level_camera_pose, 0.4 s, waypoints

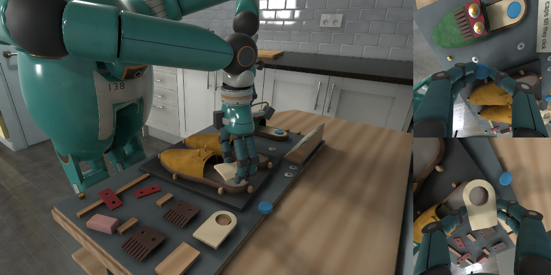R 59 300 481, 2 100 -2, 37 -3 -93, 49, tips 0 -34 146, 12 32 146, -12 33 147. L 108 262 792, 0 100 0, 54 0 -84, 22, tips 0 21 145, 12 -18 147, -12 -18 146. Base. Camera 1192, 0 43 90, 100 0 0
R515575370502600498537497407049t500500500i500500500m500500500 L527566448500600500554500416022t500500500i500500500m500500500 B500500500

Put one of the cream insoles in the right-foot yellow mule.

R521573388503600497480497402046t500501500m500498500 L532564443500600500513500401007t500495499i500503498m500503499
